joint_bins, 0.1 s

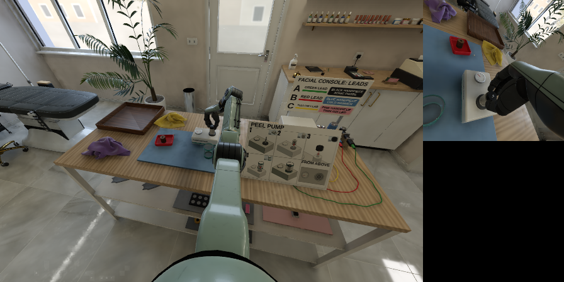R joints 6 68 40 29 -84 -49, 874 33 142, 0 0 -100, 68 73 0, 22, tips 20 35 149, 31 76 150, 8 77 150, -13 48 80. Torso joints 553. Camera 114 4 691, 75 3 -66, 4 -100 0

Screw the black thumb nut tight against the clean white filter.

128 128 128 128 128 128 17 128 132 127 127 130 127 128 124 127 128 128 128 128
